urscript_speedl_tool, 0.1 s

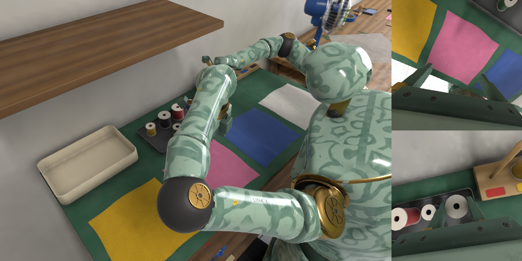R 21 634 883, -37 84 39, 72 -1 70, 47. L 45 530 494, 0 100 0, 53 0 85, 110. Base. Camera 1480, 0 69 72, 100 0 0

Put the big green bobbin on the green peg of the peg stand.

speedl(in_tool([0.033, 0.000, -0.050, 0.00, 0.00, 0.00]), a=5) # right
rq_move(154) # right
speedl(in_tool([0.000, 0.000, 0.000, 0.00, 0.00, 0.00]), a=5) # left
rq_move(0) # left
set_base([0.000, 0.000, 0.00])
